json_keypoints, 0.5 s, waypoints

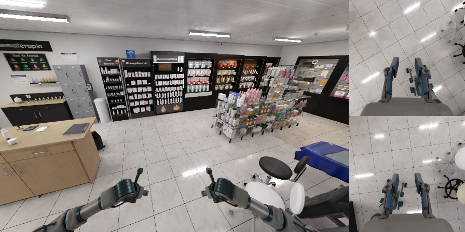R 495 -185 1215, 46 10 -88, 23 -97 1, 40. L 497 185 1216, 49 -12 -87, -24 -97 1, 40. Base. Head 0 25. Camera 82 4 1895, 90 0 -43, 0 -100 0
{"right": {"points": [439.3, -197.9, 1320.9, 487.9, -156.4, 1215.0, 501.7, -214.5, 1215.4]}, "left": {"points": [438.9, 200.1, 1319.7, 490.1, 156.1, 1216.1, 504.4, 214.3, 1215.7]}, "base": [0.0, 0.0, 0.000], "head": [-0.001, 0.436]}

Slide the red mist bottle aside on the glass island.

{"right": {"points": [437.5, -200.8, 1321.1, 486.3, -159.0, 1215.4, 500.1, -217.1, 1215.7]}, "left": {"points": [437.2, 197.4, 1320.8, 488.5, 153.5, 1217.2, 502.8, 211.8, 1216.9]}, "base": [16.3, 1.0, -0.002], "head": [0.000, 0.438]}
